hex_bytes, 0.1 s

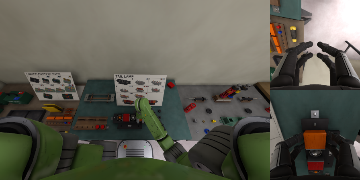R 42 770 233, -1 100 0, 1 0 -100, 53, tips 18 -34 146, 18 35 146, -18 35 146, -18 -35 146. L -587 691 -11, -15 99 0, 14 3 -99, 10, tips 18 13 146, 18 -13 146, -18 -13 146, -18 13 146. Base. Head 0 57. Camera 815, 0 84 55, 100 0 0

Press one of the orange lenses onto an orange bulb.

80D802828800800800B22800800800800800800800800800800800800800800800800800800EAE800800800800800800800800800800800800800800800800800
